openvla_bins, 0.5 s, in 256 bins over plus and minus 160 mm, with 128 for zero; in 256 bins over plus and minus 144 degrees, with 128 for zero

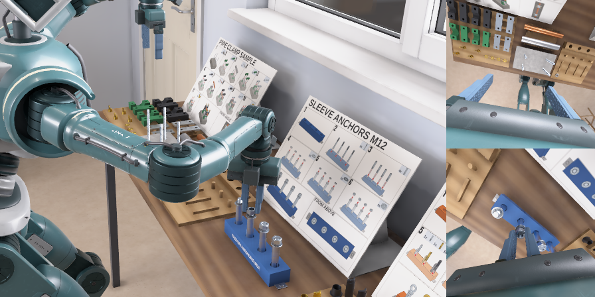R 65 131 1319, -4 91 42, 97 13 -19, 18. L -205 -287 1682, -3 91 42, 40 40 -82, 110. Base. Camera 1547, 4 -91 -42

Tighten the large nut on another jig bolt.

128 128 128 129 113 121 77 128 128 128 128 128 128 255 128 128 128
